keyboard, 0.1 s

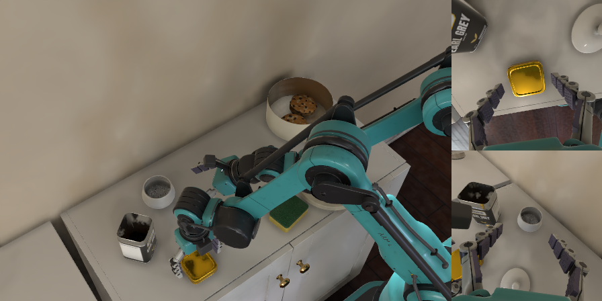R -92 1102 737, -74 64 20, 26 0 97, 99. L -70 1191 576, 0 100 0, 81 0 59, 100. Camera 2045, 0 79 61, 100 0 0

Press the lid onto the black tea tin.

L> f2 s1
